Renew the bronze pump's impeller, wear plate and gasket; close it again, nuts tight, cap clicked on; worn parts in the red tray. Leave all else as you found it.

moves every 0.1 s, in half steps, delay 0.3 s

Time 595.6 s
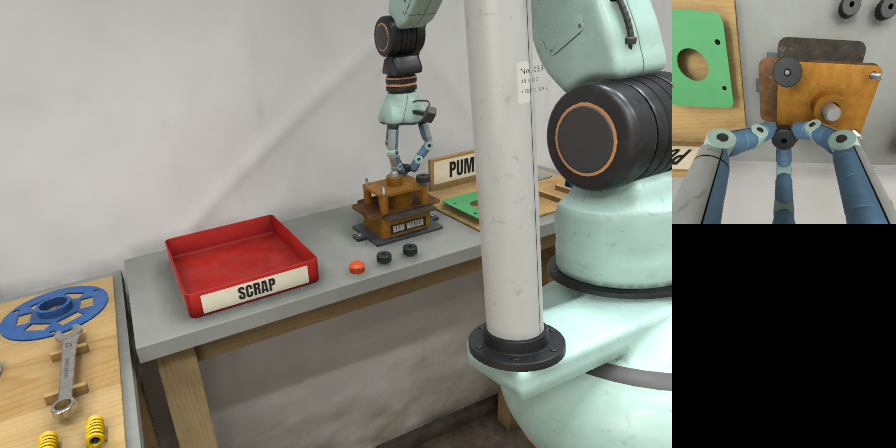C523 R529572503500600500400500494019t500482646i515509646m485509646e557457440

R500500500500380502500
R500500500500380502500
R500500500500384500500
R500498500500406500500
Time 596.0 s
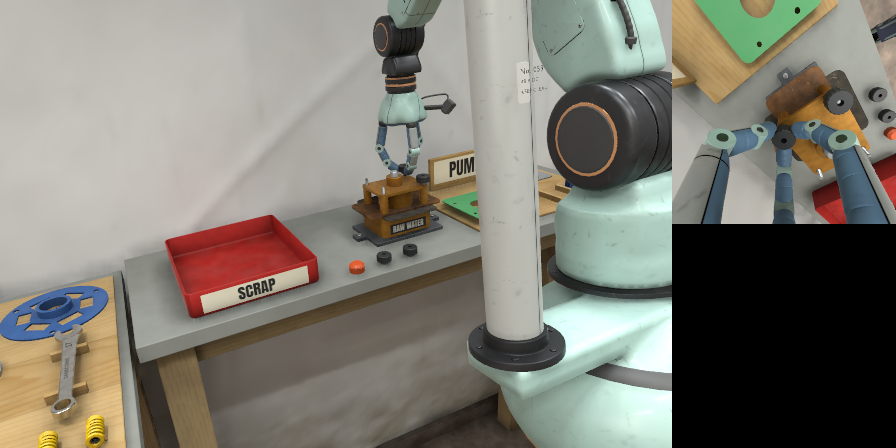C523 R529572503500600500442500419019t500482646i515509646m485509646e557457440

R500494500500436500500
R500494500500468500500
hold
hold
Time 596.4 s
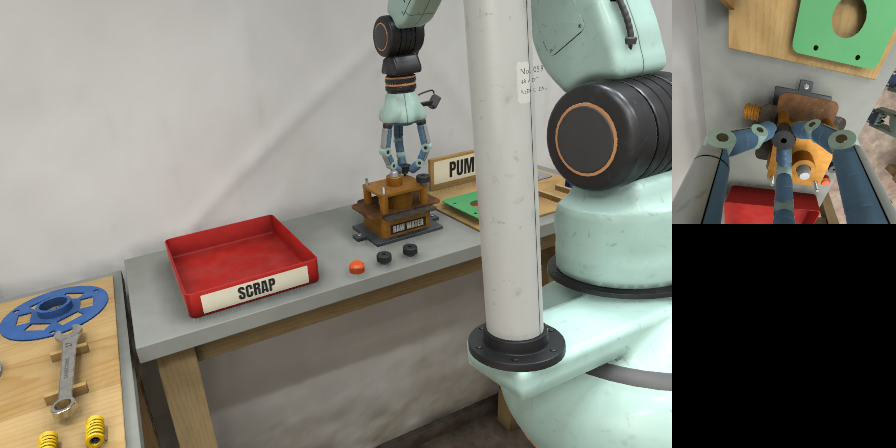C523 R529572503500600500514500401019t500482646i515509646m485509646e557457440

R500480500
R500460498500504500500
R501456490500520500500
R504464482500540500500
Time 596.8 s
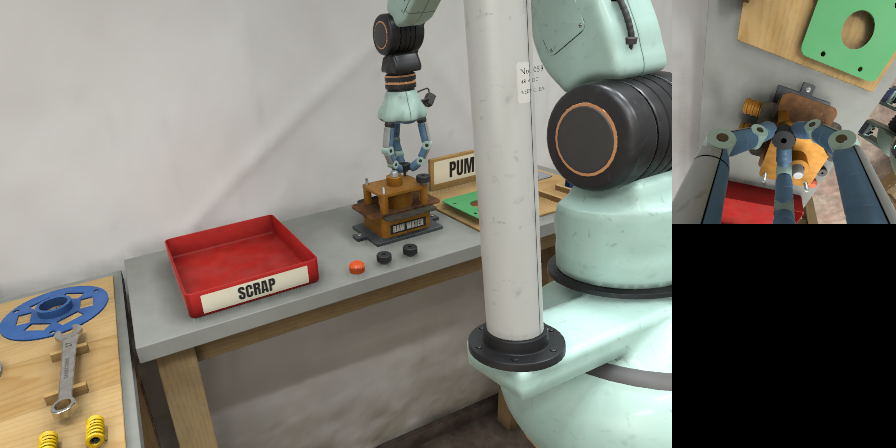C523 R529571503501600500523500403019t500482646i515509646m485509646e557456439

R507482471500564500500
R508494463500586500500
R509498459500598500500
R511500455498600498500
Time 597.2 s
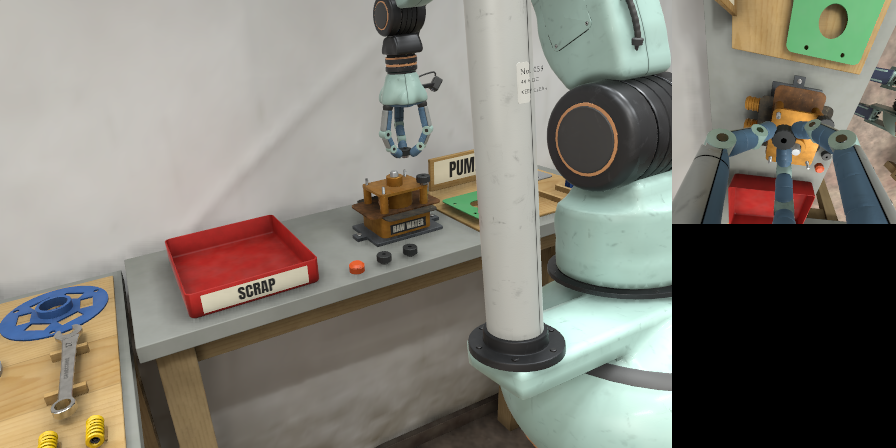C523 R530562500500600500502500400019t500482646i515509646m485509646e559453434

R511500457498600498500
R509500457500602498500
R509500455500602500500
R511500455500602500500
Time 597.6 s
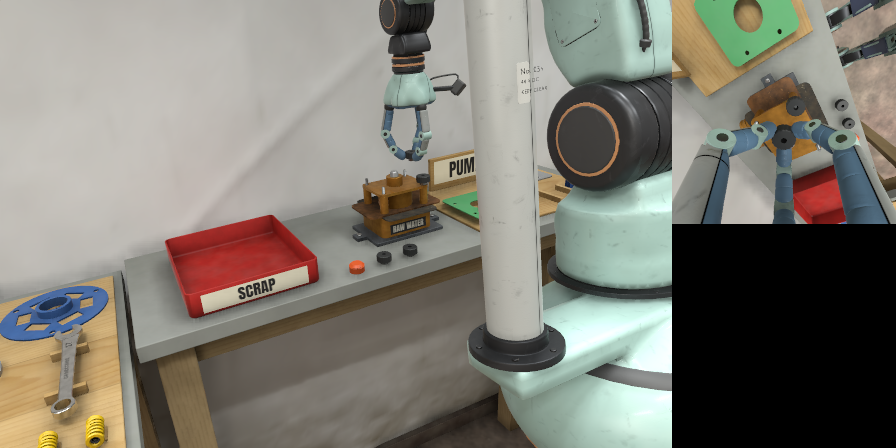C523 R532562491500600500435500424019t500482646i515509646m485509646e562450428

R511498455498602500500
R511500457498600498500
R509500457500600498500
R509502457500600500500
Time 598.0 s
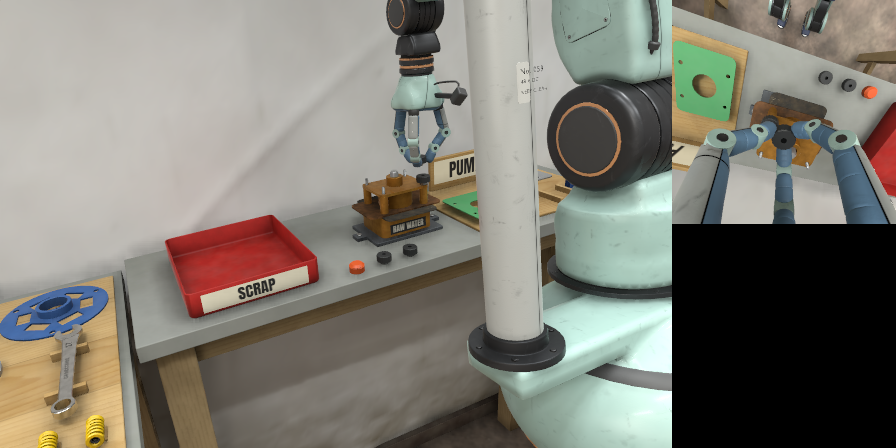C523 R534562481500600500400500490019t500482646i515509646m485509646e565447421

R511512457500600500500
R510528461498594500500m523488486
R508556469498574500500
R504584478500552498500
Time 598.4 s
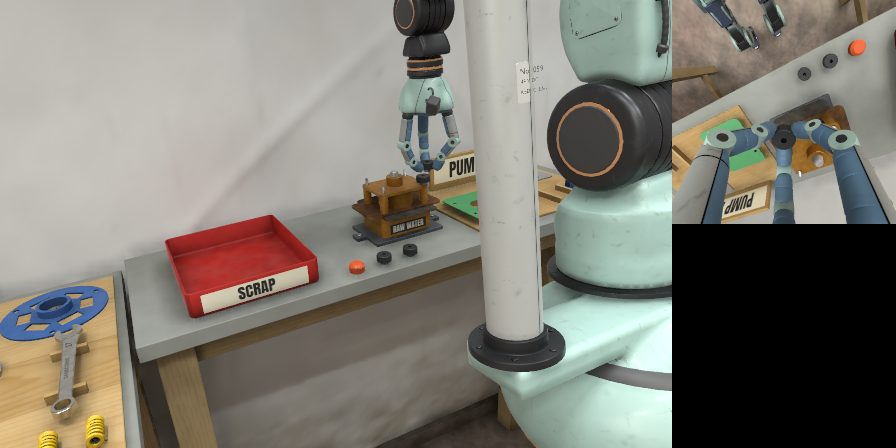C523 R536563471500600500421500561019t500482646i515509646m485509646e568444414

R501600488500528498500
R500602496500510500500
R500588500
R502568500
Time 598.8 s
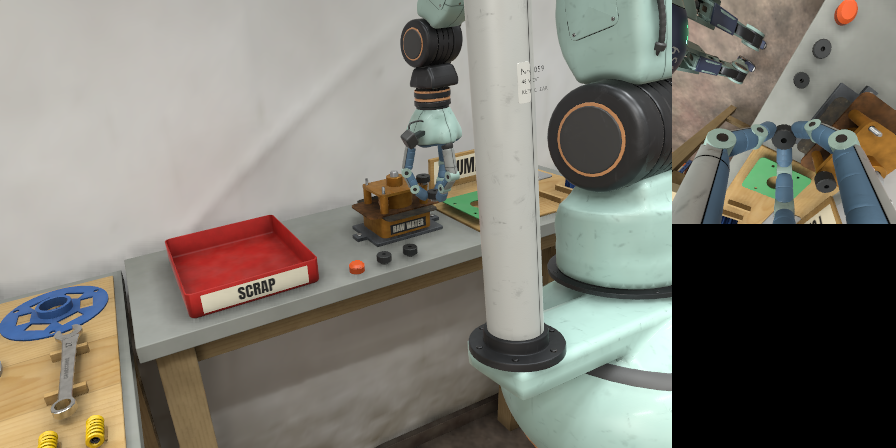C523 R537577465500600500458500591019t500482646i515509646m485509646e565445417

R502546498
R500528498
hold
hold
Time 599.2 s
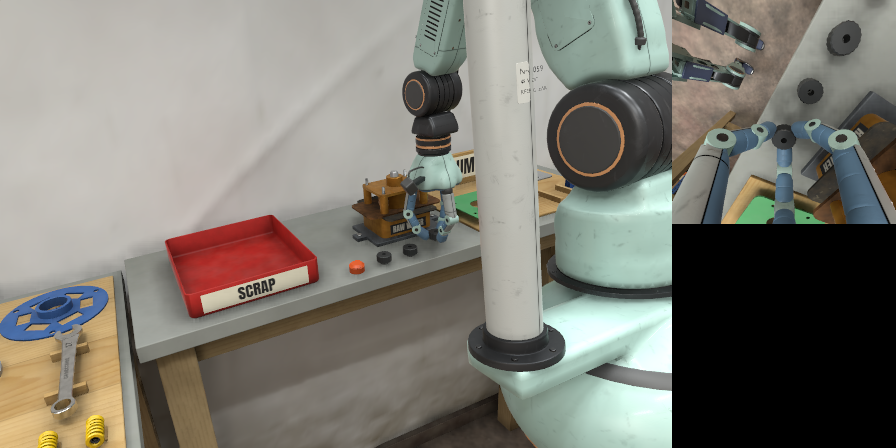C523 R538595465500600499460501592019t500482646i515509646m485509646e557453433

R500500500
hold
Rt500514493i481490489m517490490
Rt500505498i493496497m506496497
Rt500499500i501500500m499500500
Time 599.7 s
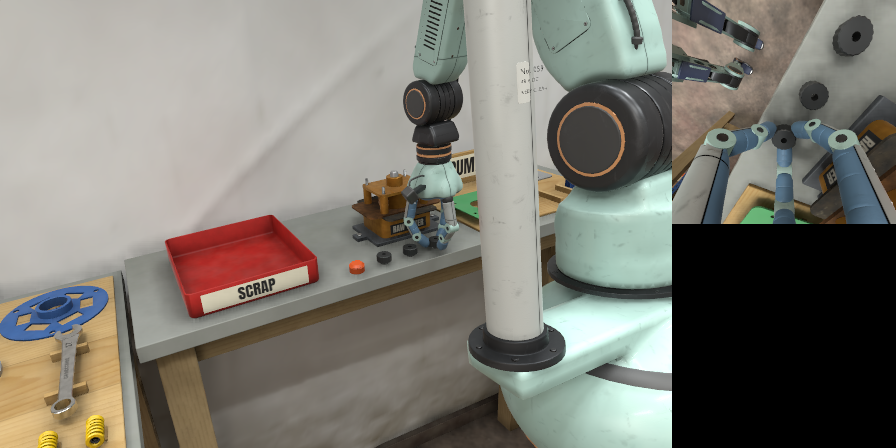C523 R537597465500600500460500592019t500482646i515509646m485509646e555455436

Rt500497500i503501500m497502500
Rt500495500i504502500m496503500
Rt500494500i505503499m495503500
Rt500496500
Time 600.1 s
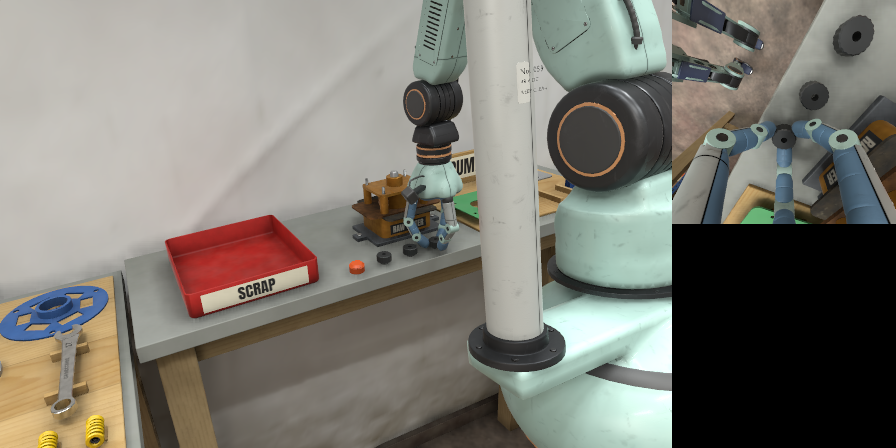C523 R537597465500600500460500592021t500481646i516509647m484510646e555455436

Ri502502500
Rm499500500
hold
hold
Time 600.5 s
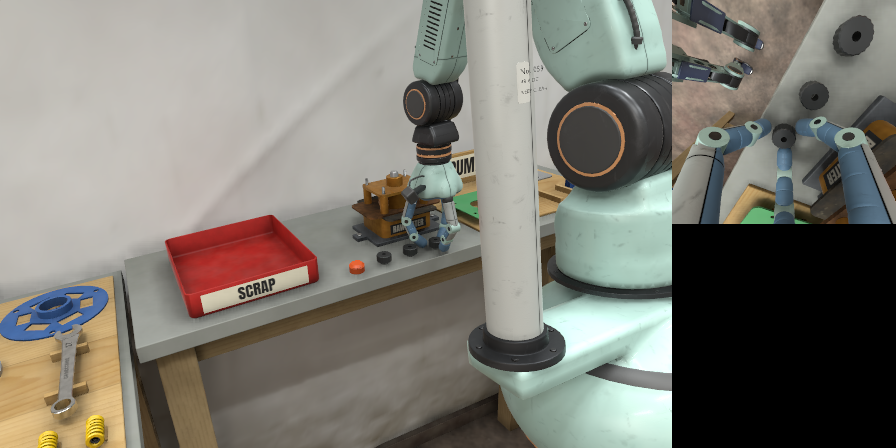C523 R537597465500600500460500592033t500475646i521512646m480513646e555455436

R500498500
R500496500
R500480500
R500458500
R500430502500506500500
R500410504500512500500
